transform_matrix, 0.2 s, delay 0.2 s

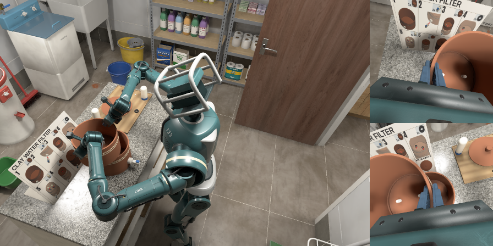R 473 -135 1110, 54 -18 -82, -32 -95 0, 9. L 546 62 1110, 53 -22 -82, -37 -93 2, 8. Base. Camera 77 767 2116, -2 -68 -73, -100 -3 5
right matrix: 0.776 -0.322 0.542 0.473 -0.267 -0.947 -0.181 -0.135 0.571 -0.004 -0.821 1.110; gripper: 0.009
left matrix: 0.765 -0.368 0.528 0.546 -0.293 -0.930 -0.223 0.062 0.573 0.016 -0.820 1.110; gripper: 0.008
base: 0.000 0.000 0.000

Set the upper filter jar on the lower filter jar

right matrix: 0.764 -0.349 0.542 0.465 -0.290 -0.937 -0.194 -0.164 0.576 -0.009 -0.817 1.113; gripper: 0.000
left matrix: 0.770 -0.346 0.536 0.541 -0.282 -0.938 -0.201 0.036 0.573 0.003 -0.820 1.113; gripper: 0.000
